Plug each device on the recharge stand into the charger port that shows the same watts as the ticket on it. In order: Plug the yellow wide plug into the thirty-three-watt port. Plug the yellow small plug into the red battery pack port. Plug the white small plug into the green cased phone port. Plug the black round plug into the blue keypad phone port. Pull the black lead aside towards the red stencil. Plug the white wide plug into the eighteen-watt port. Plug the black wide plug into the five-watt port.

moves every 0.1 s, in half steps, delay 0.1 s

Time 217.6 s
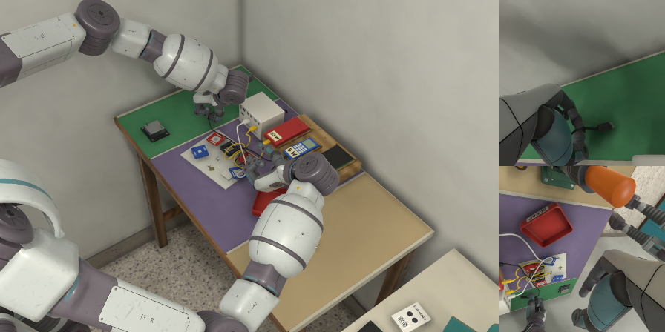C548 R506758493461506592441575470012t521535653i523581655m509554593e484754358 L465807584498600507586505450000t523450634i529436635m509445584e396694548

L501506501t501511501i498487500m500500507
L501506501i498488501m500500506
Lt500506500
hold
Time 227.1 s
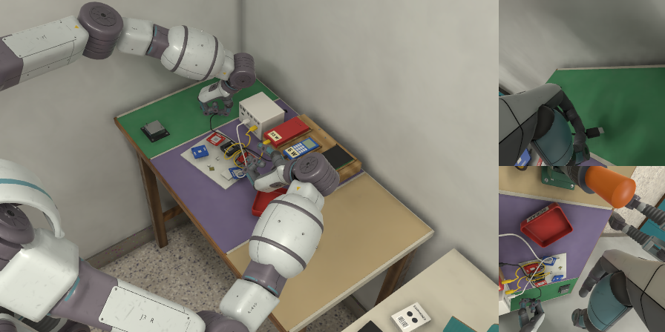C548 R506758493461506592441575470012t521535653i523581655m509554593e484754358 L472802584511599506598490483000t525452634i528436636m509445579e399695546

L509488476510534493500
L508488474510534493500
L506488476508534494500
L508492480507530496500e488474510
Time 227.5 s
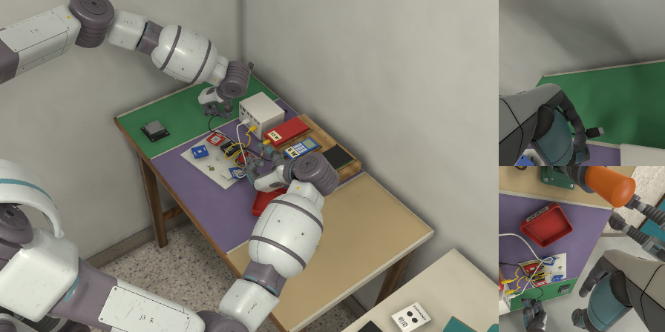C548 R506758493461506592441575470012t521535653i523581655m509554593e484754358 L474800579518598510590488459000t525452634i528436636m509444578e393689551

L508494486507524496500
L511500488506518497500
L511504491506514497500
L514506494507514498500
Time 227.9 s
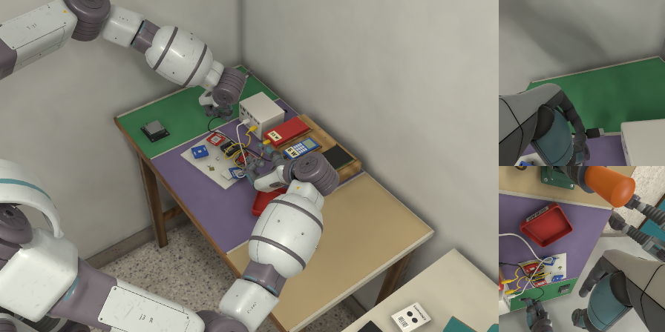C548 R506758493461506592441575470012t521535653i523581655m509554593e484754358 L476799576522597511582488444000t525452634i528436636m509444578e391685552

L513504495507514498500
L514506494506514500500
L513506495504514498500
L513506495506514497500
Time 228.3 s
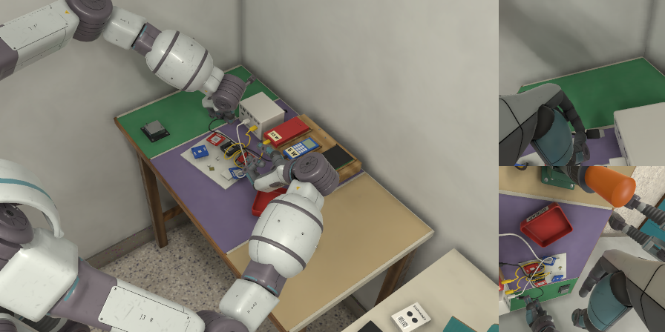C548 R506758493461506592441575470012t521535653i523581655m509554593e484754358 L480800575524596513575491435000t525452634i528436636m509444578e393685552

L508506497506512497500
hold
hold
L500500500500500500500
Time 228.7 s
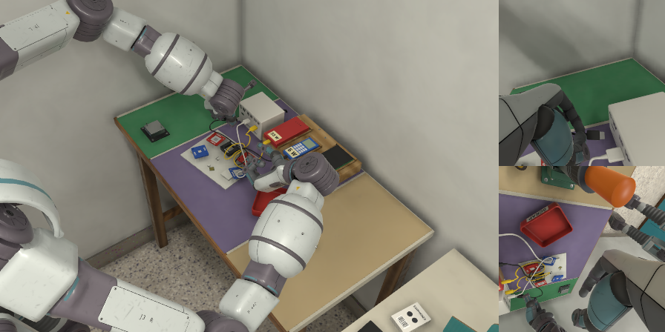C548 R506758493461506592441575470012t521535653i523581655m509554593e484754358 L481801574526596514571491430000t525452634i528436636m509444578e393685551

hold
hold
hold
L501498501497498494500
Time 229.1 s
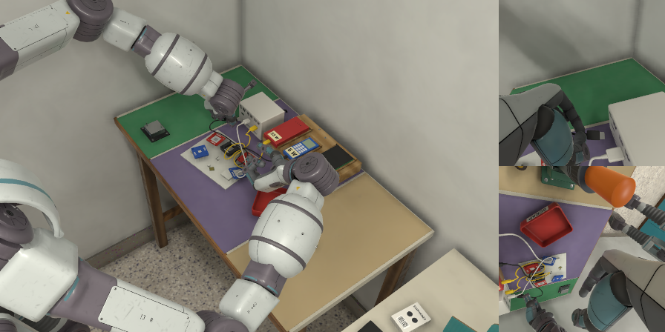C548 R506758493461506592441575470012t521535653i523581655m509554593e484754358 L481801574526596514571491430000t525452634i528436636m509444578e393685551

L500498503494494489500
L499498504491492486500
L497498503490492485500
L500496503490492485500
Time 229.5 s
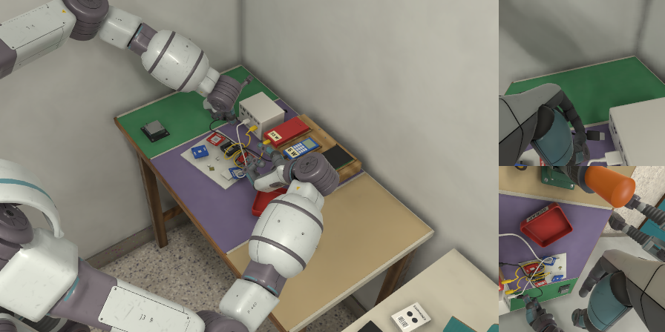C548 R506758493461506592441575470012t521535653i523581655m509554593e484754358 L481801574532594511572483433000t525453634i528436636m509444578e390685553

L500498503490490485500
L500498503490490485500
L499498504490492482500
L499498504490492482500
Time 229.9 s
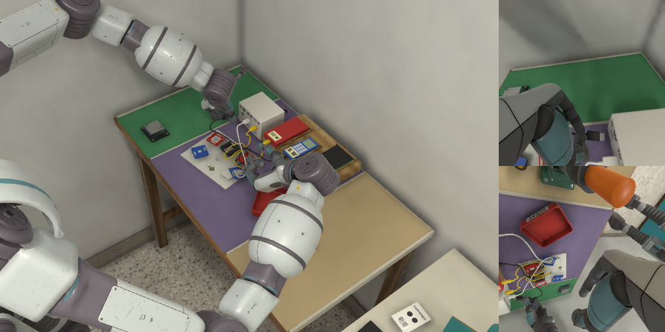C548 R506758493461506592441575470012t521535653i523581655m509554593e484754358 L482800575542590507574470440000t525453634i528436636m509444578e384686556

L499500504490492485500
L506498505494494489500
L509498508496496493500
L509500505
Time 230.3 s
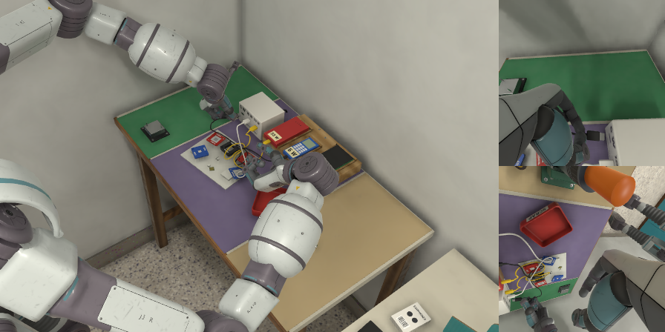C548 R506758493461506592441575470012t521535653i523581655m509554593e484754358 L483799576551586505574459446000t525453634i528436636m509444578e378687558

hold
hold
hold
hold
